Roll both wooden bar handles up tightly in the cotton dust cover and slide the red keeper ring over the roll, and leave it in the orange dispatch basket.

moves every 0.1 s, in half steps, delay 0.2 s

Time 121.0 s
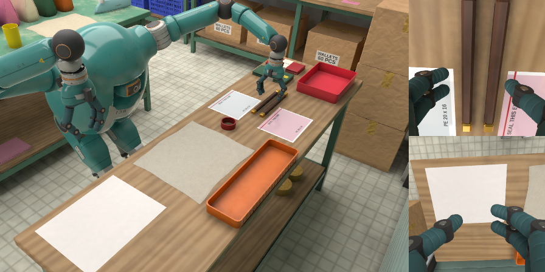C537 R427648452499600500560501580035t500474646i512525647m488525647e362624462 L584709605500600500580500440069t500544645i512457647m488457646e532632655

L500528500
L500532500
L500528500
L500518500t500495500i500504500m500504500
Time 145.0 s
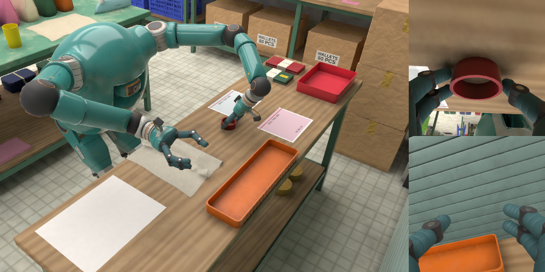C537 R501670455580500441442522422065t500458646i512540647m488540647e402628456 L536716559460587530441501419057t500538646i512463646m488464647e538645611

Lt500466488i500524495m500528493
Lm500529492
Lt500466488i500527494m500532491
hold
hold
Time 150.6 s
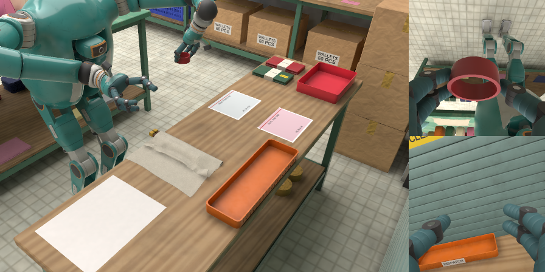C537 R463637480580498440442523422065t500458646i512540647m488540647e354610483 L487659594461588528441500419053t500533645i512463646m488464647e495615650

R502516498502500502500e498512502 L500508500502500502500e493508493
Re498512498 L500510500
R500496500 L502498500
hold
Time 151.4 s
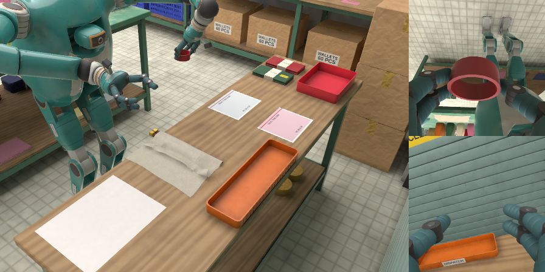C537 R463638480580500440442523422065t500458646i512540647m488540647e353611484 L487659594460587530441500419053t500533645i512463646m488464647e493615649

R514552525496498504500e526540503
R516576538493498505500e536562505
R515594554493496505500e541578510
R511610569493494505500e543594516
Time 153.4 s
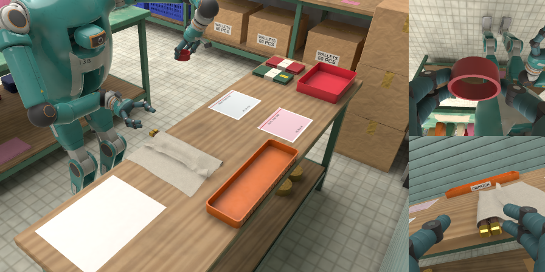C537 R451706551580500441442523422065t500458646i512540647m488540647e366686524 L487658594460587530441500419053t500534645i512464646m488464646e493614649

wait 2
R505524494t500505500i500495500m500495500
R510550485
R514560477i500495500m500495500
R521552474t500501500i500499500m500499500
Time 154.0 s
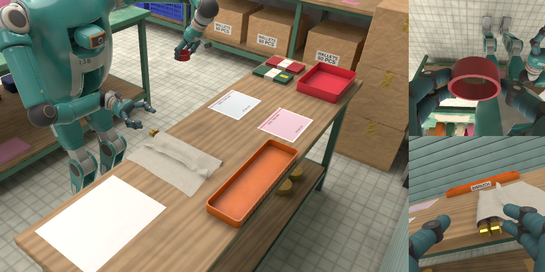C537 R452710550580500441442523422061t500460646i512538647m488538647e366687525 L487658594460587530441500419053t500534645i512464646m488464646e493614649

R526534476t500509498i500493499m500493499
R526514480t500504500i500496500m500496500
R517504490t500511500i500489500m500489500
R506502499t500511500i500488500m500488500
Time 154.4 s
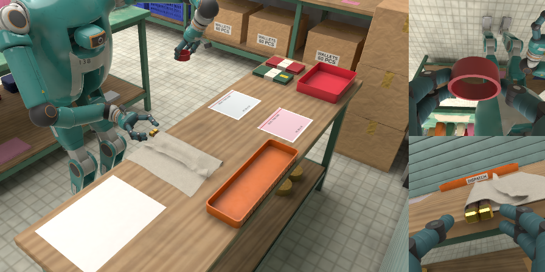C537 R457719544580499441442523421050t500466645i512533646m488533646e367687526 L487658594460587530441500419053t500534645i512464646m488464646e493614649

R502500504t500512500i500488500m500488500
R502500504t500512500i500488500m500488500
Rt500509497i500492498m500495499
Rt500520491i500482493m500489495
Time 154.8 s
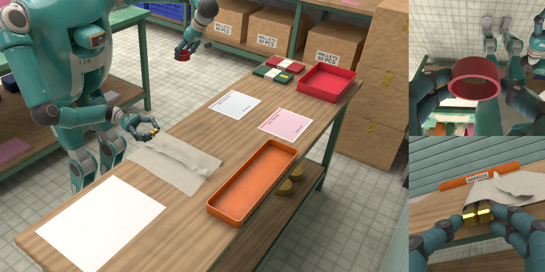C537 R458719544581499441442523421032t500475646i512525647m488522647e368687526 L487658594460587530441500419053t500534645i512464646m488464646e493614649

Rt500530484i500472488m500483491
Rt500529484i500470487m500484492
Rt500529486i500465486m500487495
Ri500461484m500495499
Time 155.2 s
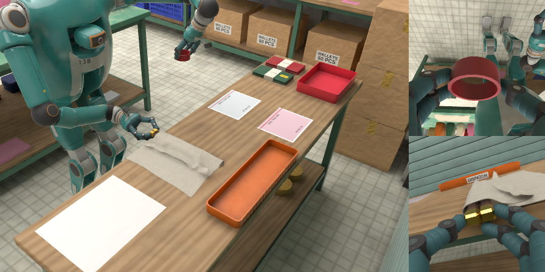C537 R458719544580499441442523422019t500481644i512529648m488507641e368687527 L487658594460587530441500419053t500534645i512464646m488464646e493614649

Rt500526487m500498500
Ri500460483
hold
hold
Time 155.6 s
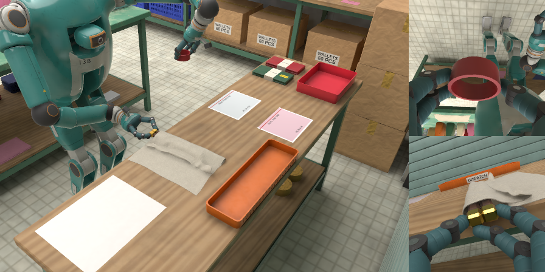C537 R458719544581499441442523421016t500483643i512529648m488502640e368687527 L487658594460587530441500419053t500534645i512464646m488464646e493614649

R500496498526500484500
R498490498551500467500
R496484496569500452500
R495484491578500445500e472510497
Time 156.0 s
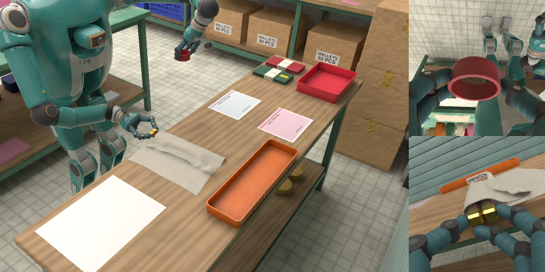C537 R458718544581500441446543427016t500483643i512529648m488502640e366688527 L487658594460587530441500419053t500534645i512464646m488464646e493614649

R493486489584500442500e470510497
R491488489586500440500e468510501
R489492487584500440500e464510502
R489494487584500440500e464510502
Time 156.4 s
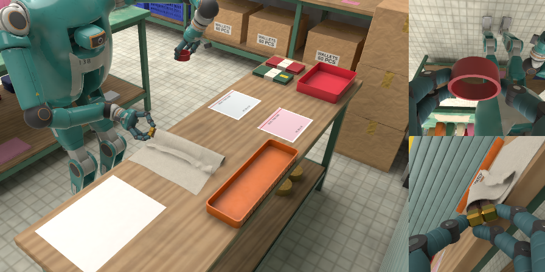C537 R457715542580500441477592469016t500483643i512529648m488502640e359690526 L487658594460587530441500419053t500534645i512464646m488464646e493614649

R489496485586500442500t500526487i500459482m500500501e464510502
R488494483584500442500e464510502
R488496483584500440500e465508505
R488498483584500440500e467508507
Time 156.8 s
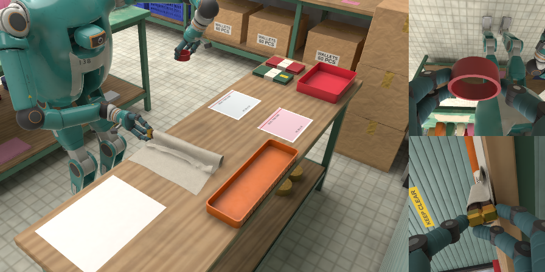C537 R454714538581501441520593529016t500483643i512529648m488502640e352692527 L487658594460587530441500419053t500534645i512464646m488464646e493615649

R488500483584500442500e469508507
R487506485584502442500e471508509
R489508485582502440500e475508512
R491510485582500440500t500525488e475506512
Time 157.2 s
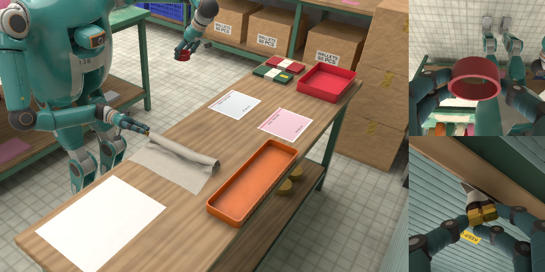C537 R451714535581501441553543573016t500483643i512529648m488502640e345694528 L487659594460587530441500419053t500534645i512464646m488464646e493615649

R491512487584500442500e477506512
R491508489584500442500e479506512
R493502491584500442500e479506512
R493498491584500442500e479506510
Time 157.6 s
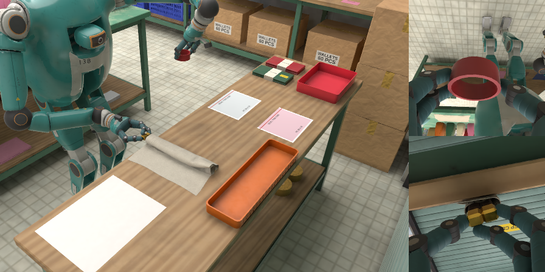C537 R449716532581500441556469577016t500483644i512529648m488502640e340695531 L487658594460587530441500419053t500534645i512464646m488464646e493614649

R493498491584500442500e481504508
R491500491584500442500e481504510
R493502491584500440500e481504510
R493504491584500440500e483504510
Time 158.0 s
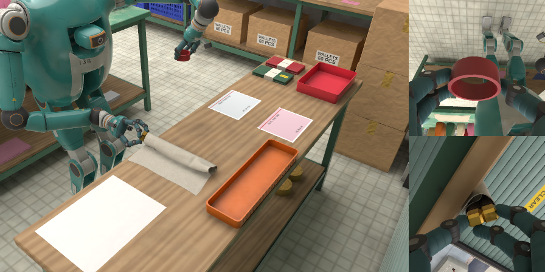C537 R448716530581500441528412538016t500483644i512529648m488502640e336696533 L487658594460587530441500419053t500534645i512464646m488464646e493614649

R493504491584500442500e485504511
R495502491584500442500e485502511
R495504493584500442500e487502511
R495502493584500444500
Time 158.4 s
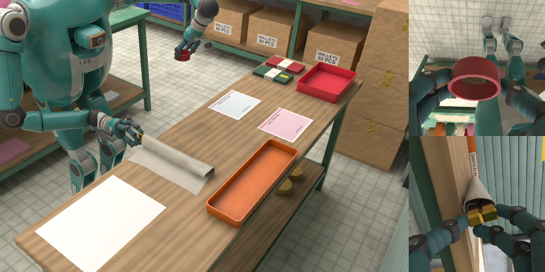C537 R446717528580500441484404479016t500483644i512529648m488502640e332697535 L487658594460587530441500419053t500534645i512464646m488464646e493614649

R497502494575498449500t500525488i500459481
R498502496560498458500
R498502498537500475500
hold
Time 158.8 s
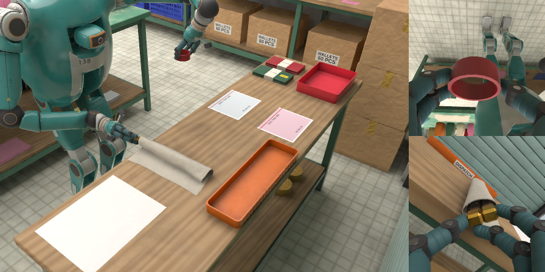C537 R445717527581499441452440436016t500482644i512529647m488502640e330698538 L487658594460587530441500419053t500534645i512464646m488464646e493614649

hold
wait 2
Rt500513495i500478493
Rt500501500i500499500
Rt500499500i500501500m500502500
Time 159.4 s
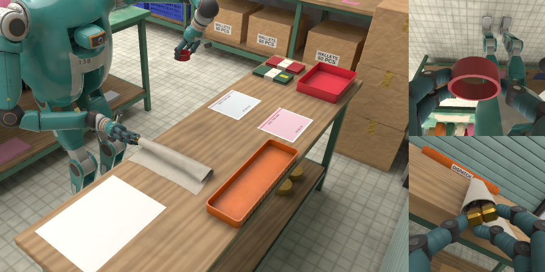C537 R445717526580500440450446433016t500482644i512529647m488502640e330698538 L487658594460587530441500419053t500534645i512464646m488464646e493614649

Rt500497500i500502500m500503500
R500500500t500496500i500502500m500505501
Rt500492500i500506499m500516503
Rt500491501m500526505
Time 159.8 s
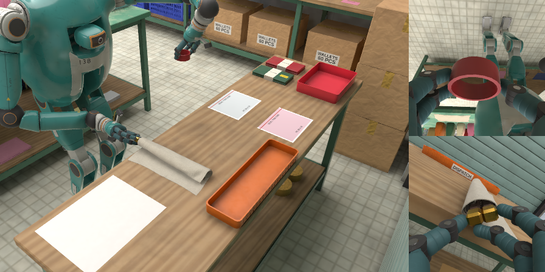C537 R445718526580500441450446432022t500479644i512532648m488504640e330698538 L487658594460587530441500419053t500534645i512464646m488464646e493614649

Ri500501499m500529504
Ri500497500m500515503
Rt500498500i500494500m500505501
Rt500497500i500496500m500500501
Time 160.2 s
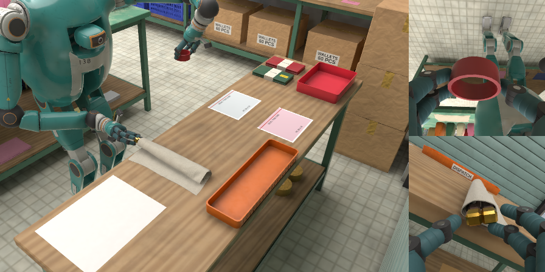C537 R445718526580500441450446432045t500471645i512536647m488529645e330698538 L487658594460587530441500419053t500534645i512464646m488464646e493614649

R496500502
R491500507t500497500i500501499m500502500
R483500512i500501500
R478500516t500498500m500501500
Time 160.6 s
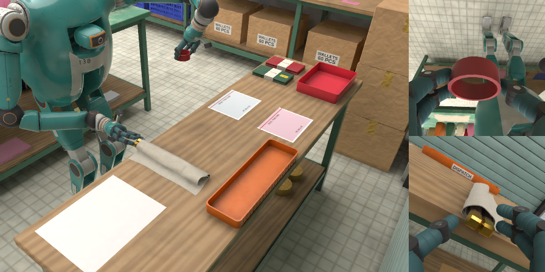C537 R445717527580500441450446433047t500468645i512532647m488532647e329698538 L487658594460587530441500419053t500534645i512464646m488464646e493614649

R476500518
R481500514487500509500t500496500i500503500m500503500e488498497 L506500499490496503500e502494516
R489498507461500526500 L517502496473490509500e504486543
R498496502437500544500 L527504493452482513500e503484573
